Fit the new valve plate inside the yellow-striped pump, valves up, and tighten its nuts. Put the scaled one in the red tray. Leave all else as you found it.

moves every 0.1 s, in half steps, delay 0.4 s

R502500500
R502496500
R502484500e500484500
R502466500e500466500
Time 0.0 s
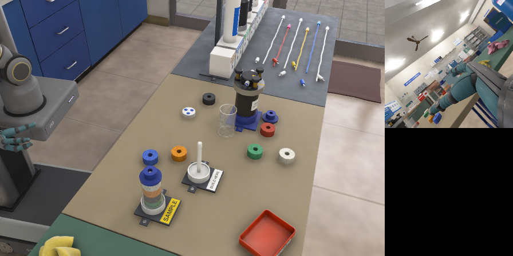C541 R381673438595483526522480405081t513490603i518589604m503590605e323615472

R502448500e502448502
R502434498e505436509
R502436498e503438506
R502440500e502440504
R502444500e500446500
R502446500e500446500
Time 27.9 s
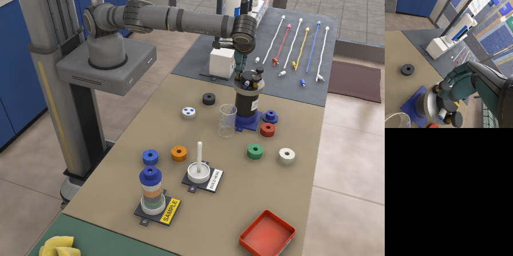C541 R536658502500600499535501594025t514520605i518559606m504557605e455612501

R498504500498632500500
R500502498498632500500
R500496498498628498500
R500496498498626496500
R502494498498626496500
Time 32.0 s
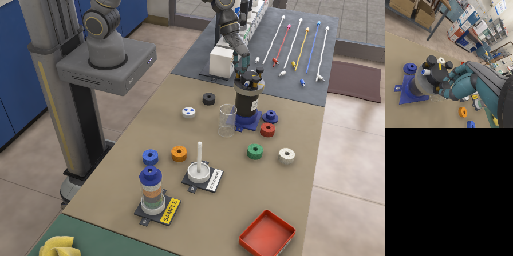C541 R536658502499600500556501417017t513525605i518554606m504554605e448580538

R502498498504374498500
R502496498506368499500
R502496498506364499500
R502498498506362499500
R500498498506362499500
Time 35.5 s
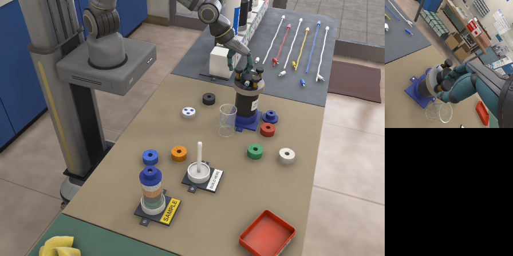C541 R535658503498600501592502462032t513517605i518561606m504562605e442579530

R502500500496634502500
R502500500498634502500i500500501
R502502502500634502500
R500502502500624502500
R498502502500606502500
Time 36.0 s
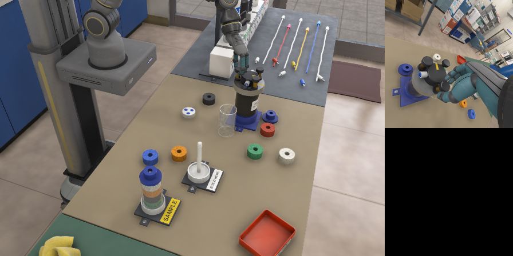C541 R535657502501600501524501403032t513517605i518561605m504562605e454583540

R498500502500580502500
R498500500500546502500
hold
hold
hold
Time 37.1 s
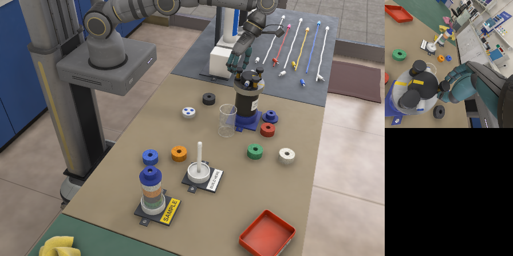C541 R536658502500600500422500437032t513517605i518561606m504562605e478614537

R500500500500494498500t500502500m500495500
R500498500500486500500t500503499i500496499m500499499
R500498500500472500500t501508497i500492498m500498498
R502498500500440500500t501513496i500490497m500497498
R500498500500410500500
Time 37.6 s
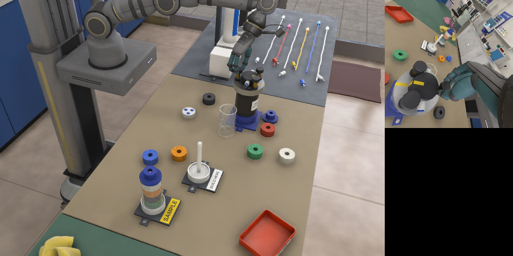C541 R536658502500600500423500436020t513523605i518555606m504555606e478614537

R500498500500386500500t500509498i499493498e416382513
R498498500500378500500
R498498502500374500500t501510498
R498500502500374500500t501512497i500492498m500496499
R498500502500374500500t501514496i500491498
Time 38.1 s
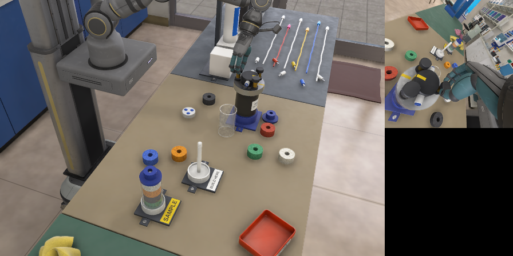C541 R536658502500600500444500417017t513524604i518554605m504555605e472602540

R498500502500376500500
R498500500502378500500
R496502500502380500500i499490497
R496502498502382498500
R498502498502386498500
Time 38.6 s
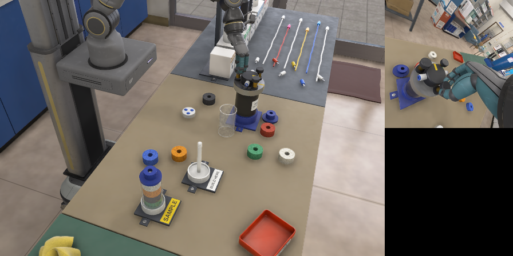C541 R536658502500600500531500405017t513524604i518554605m503554605e453583540

R498502498502384498500
R498500496502382498500e471554362
R498498496504388498500
R500496496504402498500
R500494496504432498500
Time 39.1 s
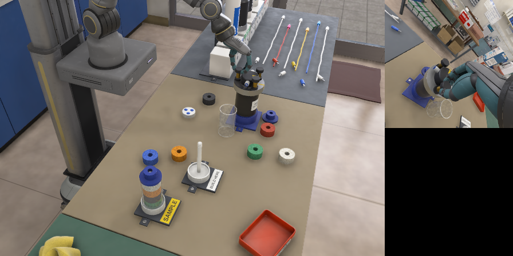C541 R536658503499600499593501463017t513525604i518554606m503555605e442579530

R500494496504462498500
hold
hold
hold
R500498498500458500500
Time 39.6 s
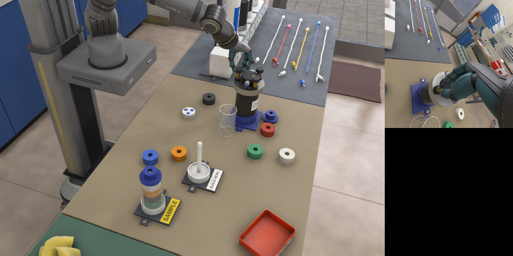C541 R535657502500600499593501536017t514524604i517554605m503554605e438590507

R500498498500416500500
R500500496502384500500t498513496m501496498
R500500496502378500500
R500500496502392500500
R500500496500412500500
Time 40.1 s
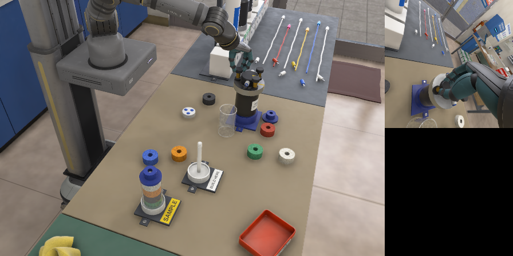C541 R535657502500600499589500546017t514524604i517554606m503554605e439593504

R500498498500428502500
R498500498500436502500
R498498500500454502500
hold
hold
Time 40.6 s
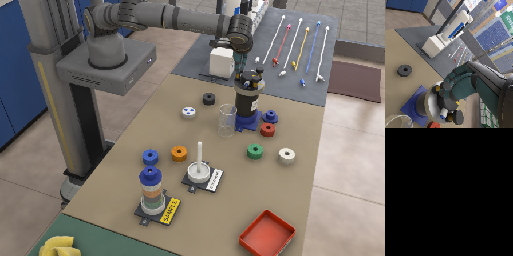C541 R535657502501600500530500595017t513524604i518554606m504554605e456612501

R498498500
Rt500508498i500493498m500496499
hold
Rt501508498
hold
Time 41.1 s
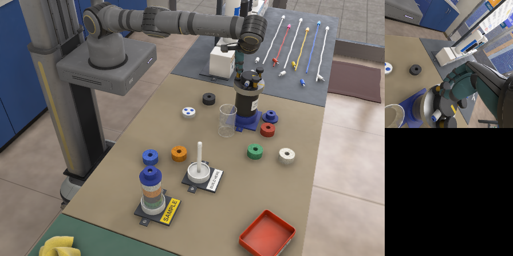C541 R535657502500600500501500600017t512524604i518554606m504555605e470622511

hold
R500492500
R498486500
R498482500e516510522
R498482500e517512524
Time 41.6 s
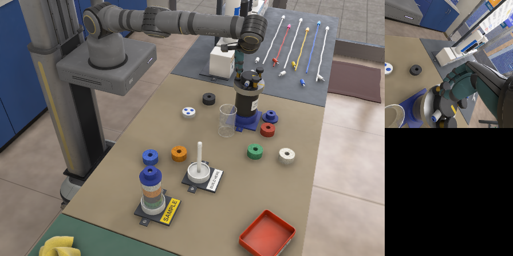C541 R535657502500600500501500600018t512524604i518553606m504555605e470622511

Re510506515
R498492500e496494498
hold
R498496500
Rt502509498
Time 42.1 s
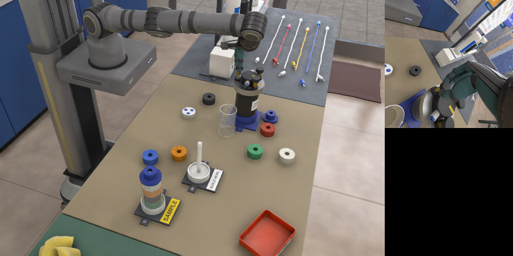C541 R535655502500600500501500600018t512524604i518553605m504555605e472623514

hold
hold
hold
hold
hold
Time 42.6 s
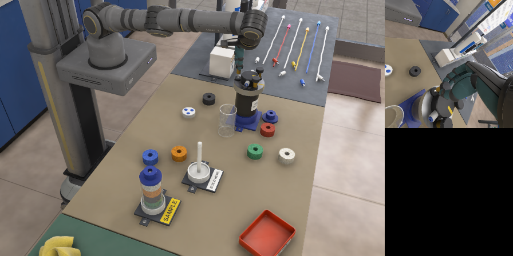C541 R535654502500600500501500600018t512524604i518553605m504554605e472623514

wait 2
R500498498500514500500
R500496498500526500500
R498494498500538500500
R496490496500542500500t501511497i499493498m500496498
R496486485500548498500t501513496i499492497
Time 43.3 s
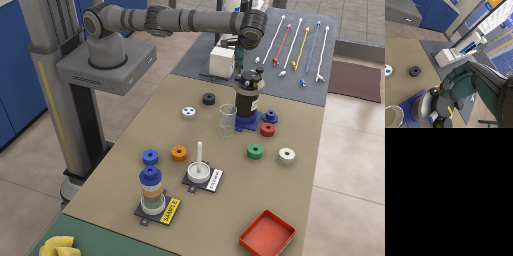C541 R535654502500600500501500600018t513523604i518553605m504554605e472623514

R490484461500558498500t501511497e428456460
R482488430500574498500t501509498i499494498m500497499
R475496399500586498500
R471506380500594498500
R472526374500594498500t501510497
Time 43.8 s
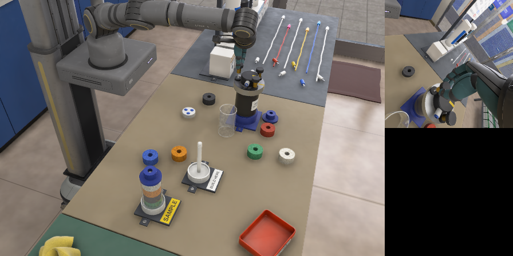C541 R535652501500600500529500596017t513524604i518553605m504554605e459612504

R473550382500590498500
R477580401500572498500t501511497
R482604424498548498500t501512497i500492498
R486624444498524500500t501513496i500491497m500496498
R491632457t501514496
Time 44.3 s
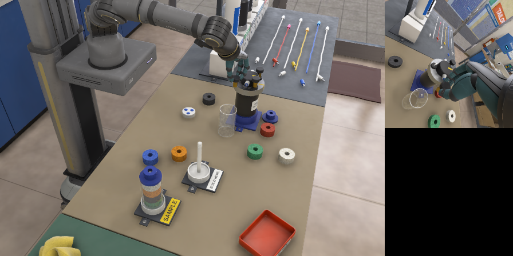C541 R529653479501600500580500560018t513523604i517553605m503554605e442603497

R492630465
R493622471
R494606479498500498500
R497584488t500511497i499492498
R498564496t500510497i499493498m501497499
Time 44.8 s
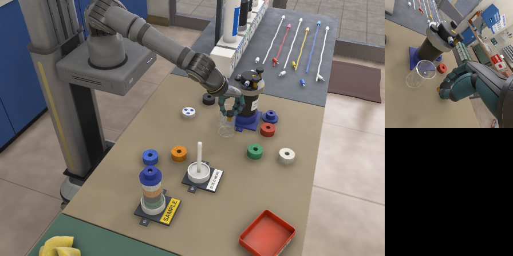C541 R526677465501600499593499536017t513524604i518553605m503554604e437608492

R500546498t500509497i499494498
R500532500
R500520500
hold
hold
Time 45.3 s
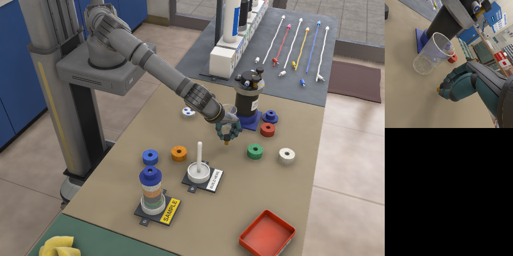C541 R525696461502600499593499536017t513524604i517553605m503554605e439620488

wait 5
R502498502
hold
hold
hold
hold
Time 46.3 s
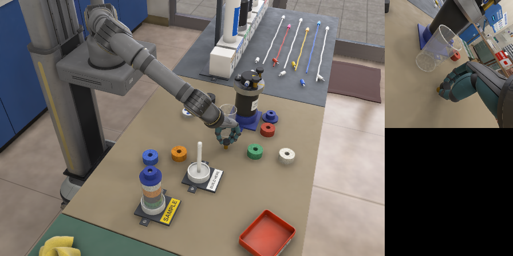C541 R525700461502600498593499536018t513523604i517553605m504554605e440623488

Rt500505499i500497499m500499500
Rt500501500i500499500m500499500
Rt500499500i500501500m500501500
Rt500498500i500502500m500502500
Rt500498500i500502500m500503500
Rt500497500i500503500m500503500
Rt500495500i500507500m500506500
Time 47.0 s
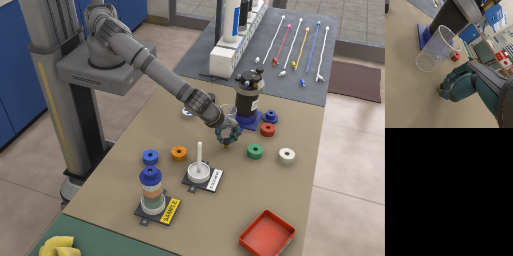C541 R525700461502600498593499536019t513523604i517554605m504554605e440623488

Ri500507500m500506500
hold
Rt500498500
hold
hold
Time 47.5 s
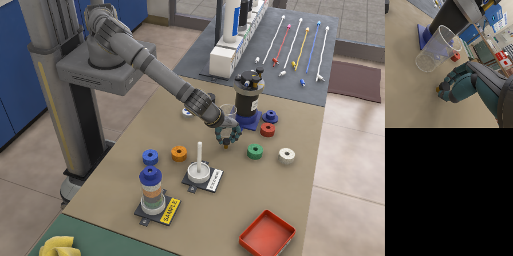C541 R525700461502600498593499536026t513519604i517558605m504558605e440623488

hold
R500498500
R500488500
R500472500
R502446504500504500500
R507416513500512500500
R514390522500530500500e483414528
R517372526502552500500
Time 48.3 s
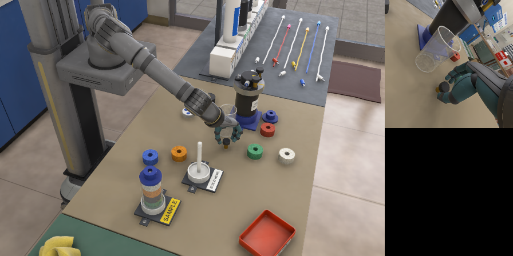C541 R525699461502600498593499536035t512516604i517563605m504563605e440622488

R519364530502572500500
R519362532502586500500
R521362532502592500500
R521360532502596500500
R531374546502598498500
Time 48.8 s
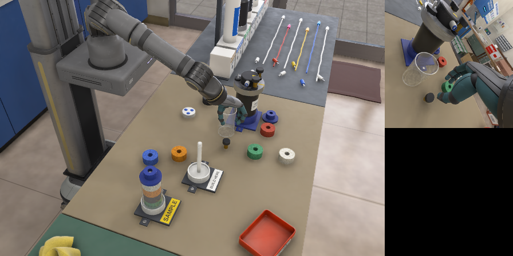C541 R527679464502600498599499517035t513516604i517563605m504563605e437609492

R546404572502600498500
R562442595502600498500
R574476609500600498500
R578500615498600500500
R579514618498600500500
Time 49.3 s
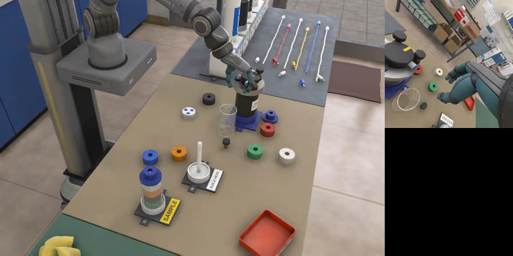C541 R532652472500600499588500452035t513516604i517563605m504563605e441585517

R569526604498596500500
R553536580498590500500
R531544550498574502500
R513546526500554502500
R503538508500532500500
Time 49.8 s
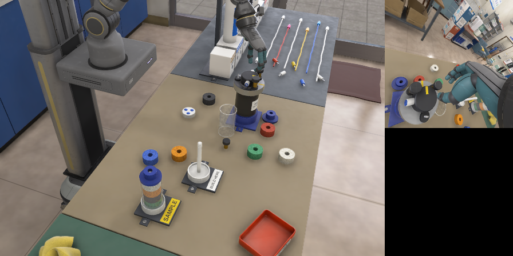C541 R548648495500600501534500406035t513516604i517563605m504563605e458587536

R500524500500518500500
R498512498
R500506498
hold
hold
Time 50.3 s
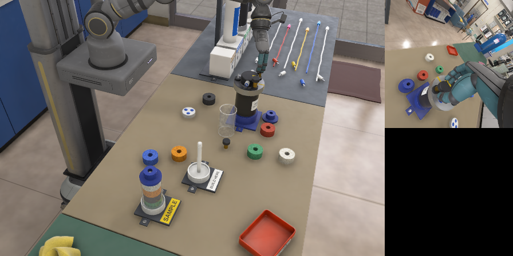C541 R553657504500600500490500400035t513516604i517563605m504563605e475606542

R498500498
hold
hold
hold
hold
hold
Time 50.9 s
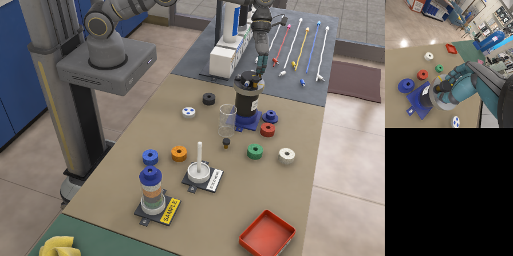C541 R553658504500600500488499401035t513516604i517563605m504563605e476609542

hold
R498500498
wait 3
Rt500503500i500497500m500498500
R498498498502500498500t500505500i500495500m500496500
Rm500496500
Rt500504500i500495500m500496500
Rt500503500i500495500m500496500
R498500498500498500500t500503500i500495500m500496500
Rt500503500i501500500m500496500
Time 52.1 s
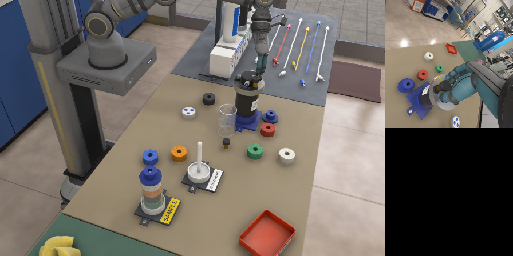C541 R553658504500600500488500401029t513519604i517560605m504561605e476608542

R500500500500496500500t500504500m500496500
R500500500500492500500t500499500m500496500
R500500500500486500500m500498500
R498500500500470500500t500507498i499493498m500498499
R500500500500452500500t501515496i499489497m500496498e463444490
